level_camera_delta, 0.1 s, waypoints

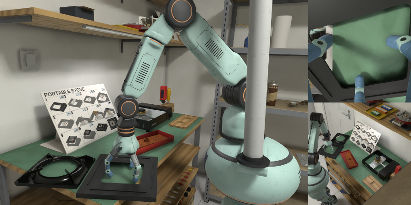R -88 419 690, 0 100 1, -68 0 73, 92, tips 0 -54 146, 47 27 147, -47 27 147. Base. Camera 443, 1 22 98, 100 -4 0

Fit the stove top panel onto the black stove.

R501510500500500500501t500499500i500501500m499500500
